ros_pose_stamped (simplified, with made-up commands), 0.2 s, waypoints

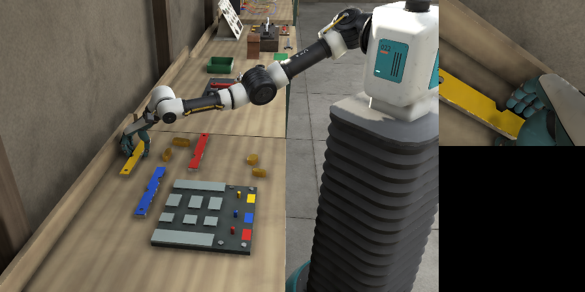R 611 -554 15, 5 5 -100, 70 -71 0, 44, tips 15 17 124, 21 76 125, 4 76 125, -12 77 122, -27 79 109. Base. Camera 1086 571 723, -51 -70 -50, -80 60 -1
pose: {position: {x: 0.6111, y: -0.5542, z: 0.0152}, orientation: {x: -0.925, y: -0.380, z: -0.030, w: 0.013}}
gripper: {position: 0.0441}
thumb: {thumb_x: 0.0151, thumb_y: 0.0170, thumb_z: 0.1241}
index: {index_x: 0.0209, index_y: 0.0762, index_z: 0.1252}
middle: {middle_x: 0.0041, middle_y: 0.0760, middle_z: 0.1250}
ring: {ring_x: -0.0124, ring_y: 0.0771, ring_z: 0.1218}
little: {little_x: -0.0272, little_y: 0.0790, little_z: 0.1087}
base: {forward: 0.0000, left: 0.0000, turn_left: 0.000}

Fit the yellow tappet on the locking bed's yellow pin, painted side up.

pose: {position: {x: 0.6089, y: -0.5540, z: 0.0156}, orientation: {x: -0.925, y: -0.380, z: -0.030, w: 0.013}}
gripper: {position: 0.0353}
thumb: {thumb_x: 0.0150, thumb_y: 0.0220, thumb_z: 0.1241}
index: {index_x: 0.0209, index_y: 0.0712, index_z: 0.1252}
middle: {middle_x: 0.0041, middle_y: 0.0720, middle_z: 0.1249}
ring: {ring_x: -0.0124, ring_y: 0.0721, ring_z: 0.1218}
little: {little_x: -0.0272, little_y: 0.0730, little_z: 0.1087}
base: {forward: 0.0000, left: -0.0001, turn_left: 0.000}
